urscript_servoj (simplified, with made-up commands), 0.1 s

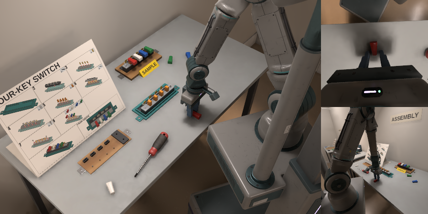R joints -21 27 24 140 -36 18 44, 297 220 18, 0 0 -100, -54 84 0, 30. Torso joints 492. Base. Camera -538 646 1076, 63 -22 -75, -33 -95 1
servoj([-0.3741, 0.4746, 0.4162, 2.4396, -0.6279, 0.3212, 0.7764])
rq_move(186)
set_torso([0.492])
set_base([0.000, 0.000, 0.0000])

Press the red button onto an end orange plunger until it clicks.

servoj([-0.3930, 0.4847, 0.3951, 2.4402, -0.6428, 0.3056, 0.7915])
set_base([0.000, 0.000, 0.0001])
